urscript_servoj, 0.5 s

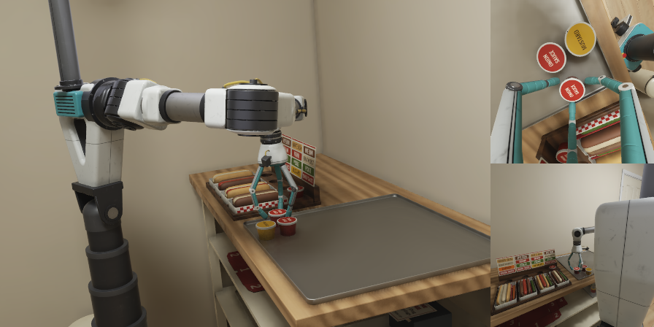R joints 62 89 -70 121 -96 82 122, 345 -372 41, 0 0 -100, -1 100 0, 60, tips 0 -36 199, 32 18 199, -32 19 199. Torso joints 386. Base. Camera -625 -1296 504, 67 71 -23, 71 -70 -10
servoj([1.0818, 1.5463, -1.2239, 2.1174, -1.6740, 1.4379, 2.1338])
rq_move(167)
set_thumb([0.000, -0.036, 0.199])
set_index([0.032, 0.018, 0.199])
set_middle([-0.032, 0.019, 0.199])
set_torso([0.386])
set_base([0.000, 0.000, 0.0000])

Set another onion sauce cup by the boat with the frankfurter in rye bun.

servoj([1.0813, 1.5461, -1.2244, 2.1180, -1.6753, 1.4370, 2.1343])
rq_move(203)
set_thumb([0.000, -0.030, 0.199])
set_index([0.025, 0.015, 0.199])
set_middle([-0.025, 0.015, 0.199])
